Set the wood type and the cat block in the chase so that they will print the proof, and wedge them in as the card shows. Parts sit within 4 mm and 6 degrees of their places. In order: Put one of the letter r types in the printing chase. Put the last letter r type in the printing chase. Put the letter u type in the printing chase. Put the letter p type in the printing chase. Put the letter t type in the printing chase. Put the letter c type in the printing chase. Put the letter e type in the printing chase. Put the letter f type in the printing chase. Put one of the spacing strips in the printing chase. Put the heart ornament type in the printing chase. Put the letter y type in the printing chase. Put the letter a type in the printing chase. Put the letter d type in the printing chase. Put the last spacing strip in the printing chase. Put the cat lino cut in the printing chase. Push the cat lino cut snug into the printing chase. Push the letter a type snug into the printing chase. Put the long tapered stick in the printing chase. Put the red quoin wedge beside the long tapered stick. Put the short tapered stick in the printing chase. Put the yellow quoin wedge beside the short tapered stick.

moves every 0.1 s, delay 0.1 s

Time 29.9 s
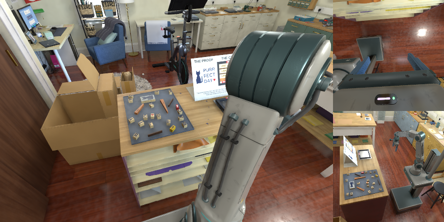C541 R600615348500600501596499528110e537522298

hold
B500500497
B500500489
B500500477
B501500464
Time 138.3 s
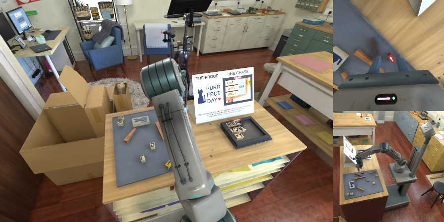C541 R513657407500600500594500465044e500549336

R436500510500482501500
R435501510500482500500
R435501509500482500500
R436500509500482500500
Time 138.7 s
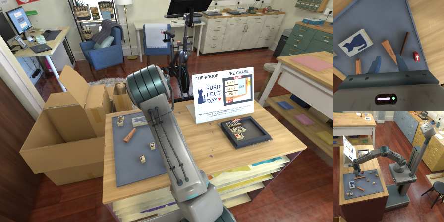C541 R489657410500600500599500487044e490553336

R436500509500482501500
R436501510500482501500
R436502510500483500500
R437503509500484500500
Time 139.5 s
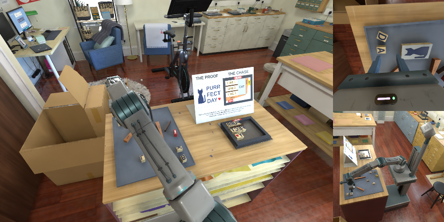C541 R436659419501600500595500531044e474577342

R486503502
hold
hold
hold
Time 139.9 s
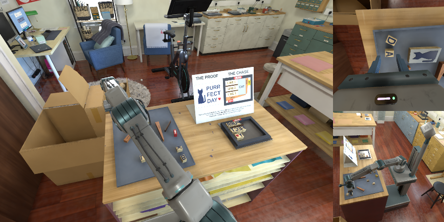C541 R431660419500600500595500531044e471585344

hold
R501505500500502500500
R502510500500505500500
R502514500500505500500
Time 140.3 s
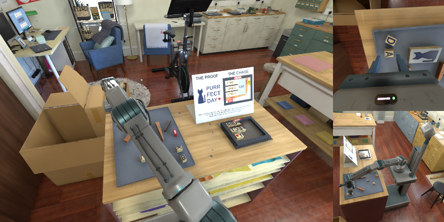C541 R431662419500600500596500529044e471585344

R502515500500504500500
R501517500
R501517500
R500513500
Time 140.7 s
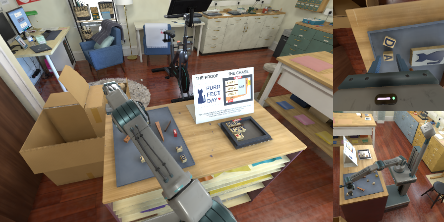C541 R431668419500600500597500525044e471588344

R500509499
R500504500
R500502500501500500460
R500500500501500500460
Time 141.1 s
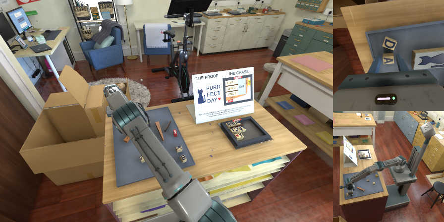C541 R431672419500600500597500525044e471589344

R500500500500500500460
R501500500500500500490
R501499500500500500490
R500495500500500500490
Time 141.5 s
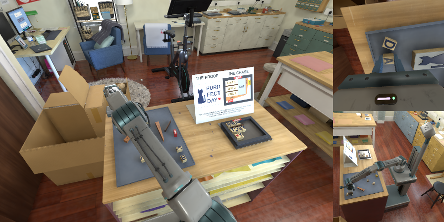C541 R431672419500600500597500525029e470589344

R500490500
R501482500
R502476500e499489496
R509477499500498500500
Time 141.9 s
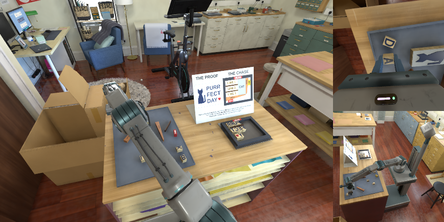C541 R432666419500600500597500525029e471587344

R518483497500495500500
R535487496500490500500
R549489494499487500500
R559493492499484500500
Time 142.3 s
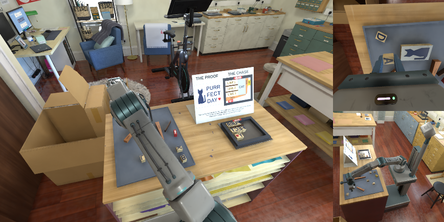C541 R439660418500600501595500532029e473577341

R564497491500483500500
R567499491500482500500
R567499491500482500500
R567500491500482499500
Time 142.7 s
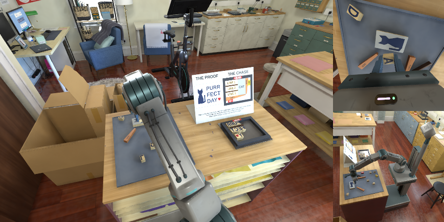C541 R468659414500600500583500556029e485561339

R567500491500482499500
R567499491499482500500e534482499
R567499491499482500500
R566500491500482500500
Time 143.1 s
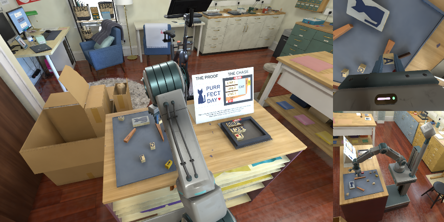C541 R495659410500600500566500575029e500551339

R566500491500482500500
R567499491500482500500
R567499491500482500500
R566499491500482500500
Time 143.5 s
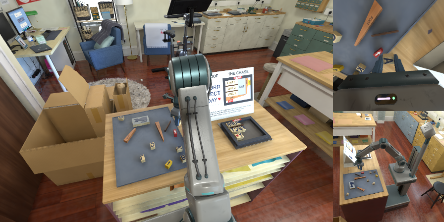C541 R523659406500600500544500590029e515546338

R567500491500482500500
R567500491500482500500
R566500491500482500500
R566500491500482500500e536502498
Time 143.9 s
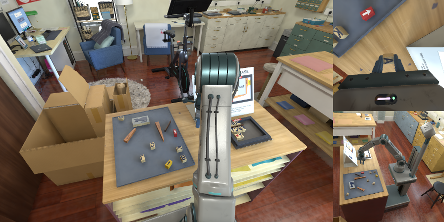C541 R550659402500600500520500598029e532544337

R566500491500482500500e536504498
R567500491500483500500e537506497
R567500491500483500500e538508496
R567501491500483500500e539511496
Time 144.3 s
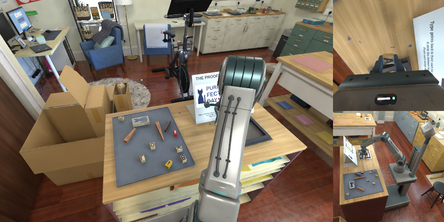C541 R578659398500600500495500600029e547546336

R566502491500485500500e538513496
R562503491501489500500e535514497
R555503493501492500500
R542504494
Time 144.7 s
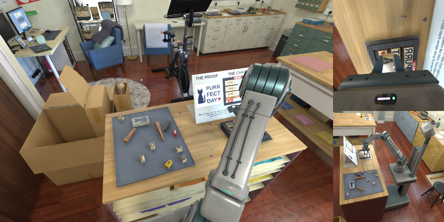C541 R604659395500600500476500597029e563551335

R528504496
R513502498
hold
hold
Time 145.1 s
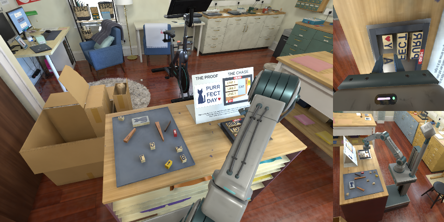C541 R614661393500600500474500596029e570555334

hold
R500500500
R499504500500499500500
R498511500
R498516500500499500500
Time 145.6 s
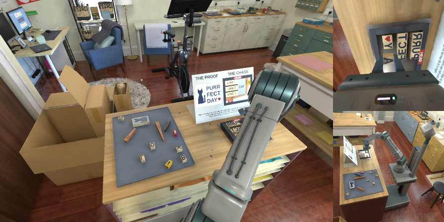C541 R614661393500600500473500596029e570555334

R499517500500499500500
R499515500
R498513499
R497510500
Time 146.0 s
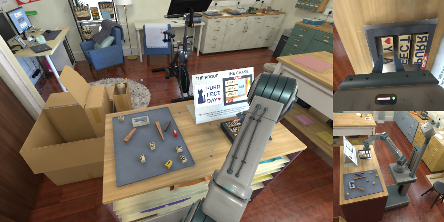C541 R613668393500600500472500596029e571558336

R497507500
R497504500
R499502499
R500501500500500500510
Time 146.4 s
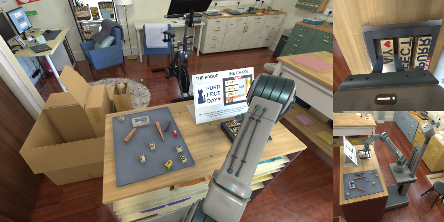C541 R612671393500600500472500596029e571559337

R500501500500500500504
R500498500
R500493500
R500486500
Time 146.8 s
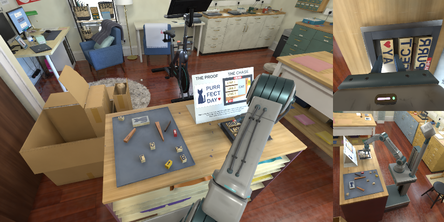C541 R612671393500600500472500596033e571559337

R500480500
R495477501500499500500
R487478502500498500500
R473482505500495500500
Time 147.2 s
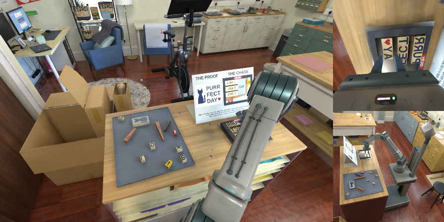C541 R612664393500600500472500596033e570555335

R458485508500492500500
R446490511500490500504
R438495513501489500500
R435499514501488500506
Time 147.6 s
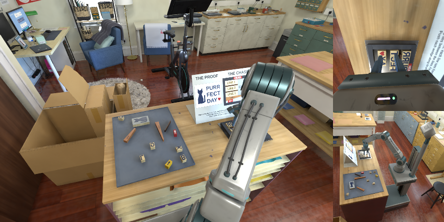C541 R596658396501600501462499593035e562549333

R434500514501488500500e468491505
R433500513501488500504
R433500513501488500500
R434500513501488500500
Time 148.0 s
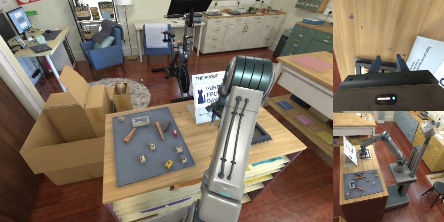C541 R569658402501600503447498585045e549545335

R434499514501488500500
R433500513501487500500
R434500513501487500500
R434500513501488500500
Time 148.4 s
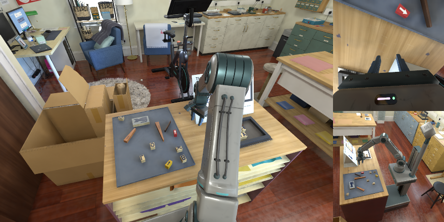C541 R545658407500600504435497576045e538545337

R434500514501488500500
R434500513501488500500
R434500513501488501500
R434500513501488501500e469514510
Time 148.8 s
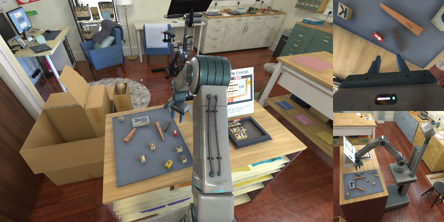C541 R515658414500600505421497561045e527548341

R433500514501488500500
R433500513501488500500
R434500513501488501500
R434500513502488501500
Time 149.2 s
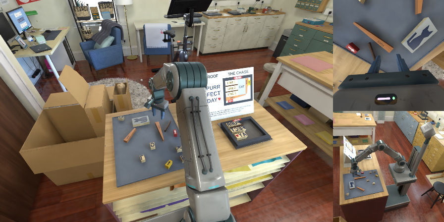C541 R487657419499600506411496546045e514554345

R434501514502488501500
R433501513501488501500
R434502513501489501500
R436504513501491500500
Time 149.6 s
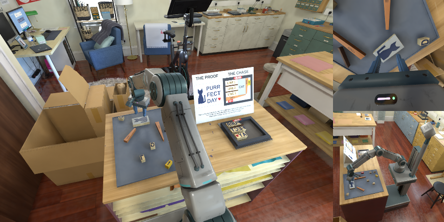C541 R460657425497600507405495531045e501566350

R440505512501493500500
R451506510
R466506507
R480505504501500501500
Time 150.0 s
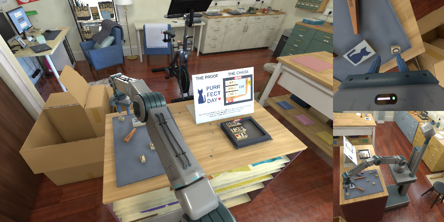C541 R436659430496600507402495521045e486586353

hold
hold
R501499501
hold
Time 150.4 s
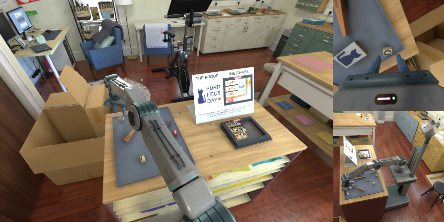C541 R430661431495600508402494520045e481594353

hold
hold
R500510499500498500500
R499521498500497500500
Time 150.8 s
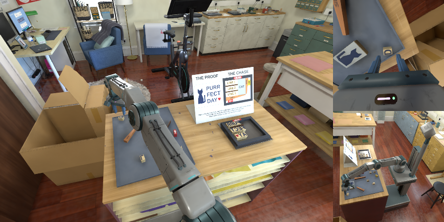C541 R430661431495600508402494520045e481594353

R499525498
R500520499
R500514500
R500509500
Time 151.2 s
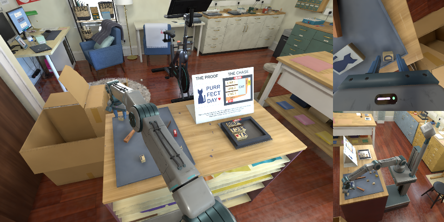C541 R430670430495600508402494518045e481597354

R500505500
R500502500500500500460
R500500500500500500460
R500500500500500500470
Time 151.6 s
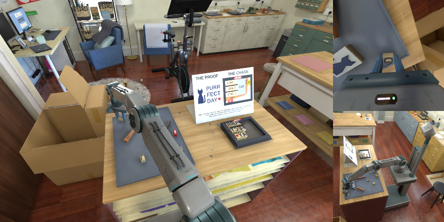C541 R430672430495600508402494518029e481598354

hold
hold
R500496500
R500490500
R500481500
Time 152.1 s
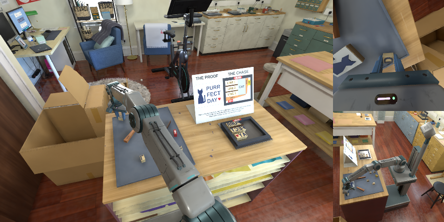C541 R430671430495600508402494518029e481598354

R502477500
R509478499500502500500
R520482497500504500500
R536486494500506500500
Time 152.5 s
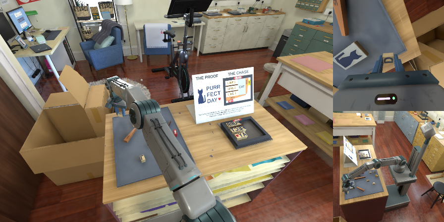C541 R432662430495600508402494520029e483592353

R551489491499509499500
R562493488499511499500
R567497488499512499500
R569499487499512499500e533460488
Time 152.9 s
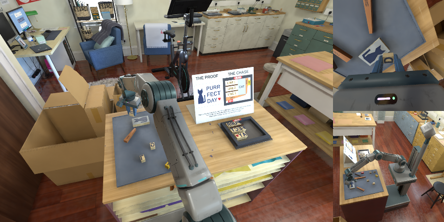C541 R450659427497600508405494530029e495572351

R569500487499512499500
R569499487500513499500
R570500488499513499500
R570499488499512499500
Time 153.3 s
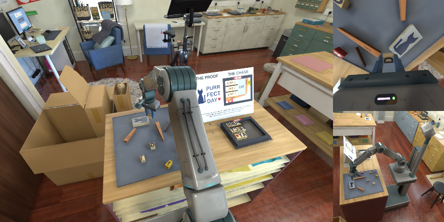C541 R482659421499600508413495549029e509557347

R569500488499512499500
R568500487500513499500
R569500487499513499500
R569499487499512499500
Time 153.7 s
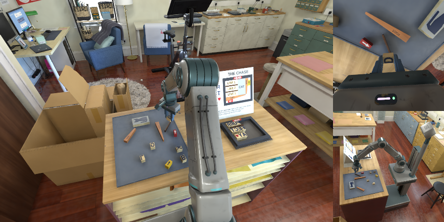C541 R507659416501600508422496562029e522549342

R569499488499512499500
R569500488499512499500e525494492
R569500488499513500500e525496493
R569500487500513500500
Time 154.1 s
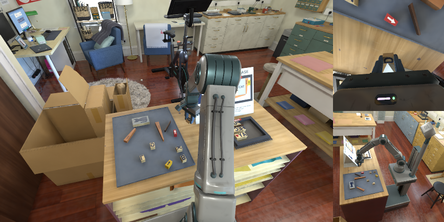C541 R539659410503600506435498576029e533546339

R569500487500512499500
R569500487499512499500
R568500488499513499500
R569500488499513499500
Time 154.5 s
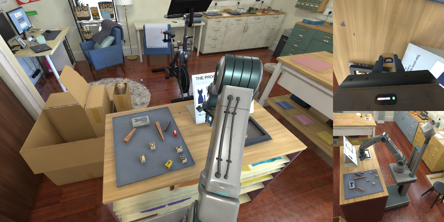C541 R567659404505600504450499587029e545545336

R569500487499512499500
R569501488500511500500
R568502488500510500500
R564503488500508500500
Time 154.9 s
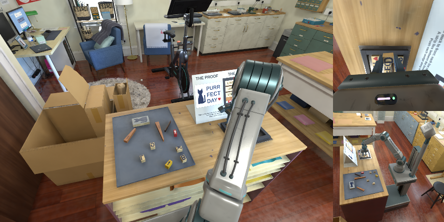C541 R596659399506600503465499594029e558549335

R557503489500506499500
R543504492e519513501
R529504495
R514502498
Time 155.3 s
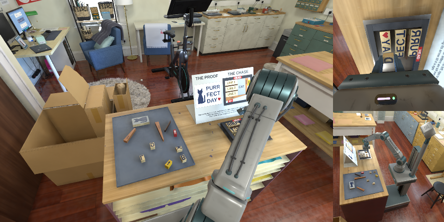C541 R615660395506600502472500596029e569554335

hold
R500499500500500500500
hold
hold
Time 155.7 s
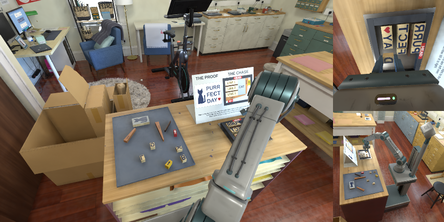C541 R619661395507600502472500596029e571556335

hold
R501507500
R501515501
R501519501
R500517500
